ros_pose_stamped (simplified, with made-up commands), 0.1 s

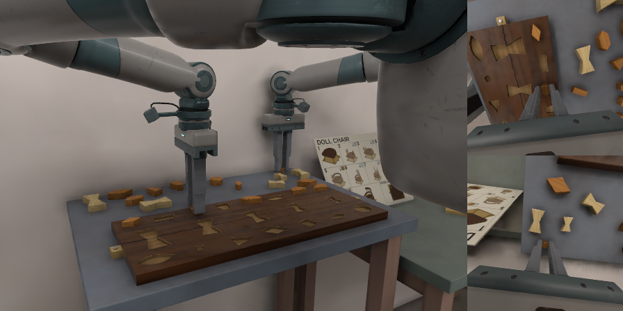R 769 -203 21, 1 0 -100, 0 100 0, 16. L 534 170 38, 0 0 -100, 100 -1 0, 24. Base. Camera -144 419 318, 87 -43 -23, -44 -90 0
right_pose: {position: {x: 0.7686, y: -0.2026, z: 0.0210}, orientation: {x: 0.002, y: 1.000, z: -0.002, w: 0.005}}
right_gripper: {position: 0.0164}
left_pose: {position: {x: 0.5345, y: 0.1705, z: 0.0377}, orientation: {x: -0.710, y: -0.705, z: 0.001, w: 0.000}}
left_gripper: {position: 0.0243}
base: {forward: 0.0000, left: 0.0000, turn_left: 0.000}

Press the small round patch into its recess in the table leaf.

right_pose: {position: {x: 0.7696, y: -0.2026, z: 0.0231}, orientation: {x: 0.002, y: 1.000, z: -0.001, w: 0.004}}
right_gripper: {position: 0.0068}
left_pose: {position: {x: 0.5333, y: 0.1715, z: 0.0199}, orientation: {x: -0.710, y: -0.705, z: 0.003, w: 0.001}}
left_gripper: {position: 0.0134}
base: {forward: 0.0000, left: -0.0001, turn_left: -0.001}
